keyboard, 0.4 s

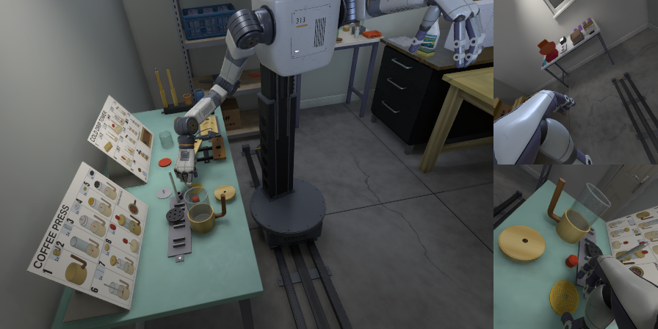R -268 742 831, 0 100 -2, -8 -2 -100, 41, tips 15 8 118, 15 86 119, 6 43 75, -9 40 66, -21 39 60. L 400 232 637, 0 100 0, -43 0 90, 96, tips 15 12 123, 21 -106 124, 4 -106 125, -13 -107 122, -28 -104 102. Base. Camera 776, -5 63 78, 100 8 0

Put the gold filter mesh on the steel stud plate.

R> f24
